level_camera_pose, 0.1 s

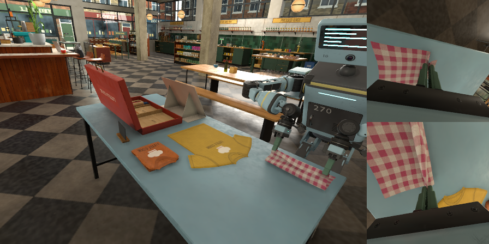R 499 517 851, -29 92 -25, -70 -39 -60, 2. L 642 516 667, -29 92 -25, -70 -38 -60, 5. Base. Camera 588, 2 41 91, 100 -4 0
R625629463471592475430461440002 L660629417471592475430462440005 B500500500

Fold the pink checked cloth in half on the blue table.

R628631466476595480428469438000 L664631420477595480428469438007
